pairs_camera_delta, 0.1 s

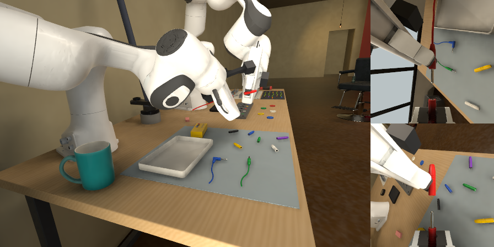R 133 -85 632, 58 29 76, 24 84 -50, 8. L 198 -105 651, -34 74 -57, 11 64 76, 8. Camera 270, -6 -96 -28

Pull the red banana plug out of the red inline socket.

R: position x=+0 y=-1 z=+0 rotation rx=+0.0 ry=+0.0 rz=+0.1 grip=-8 | L: position x=-1 y=+0 z=+0 grip=-8
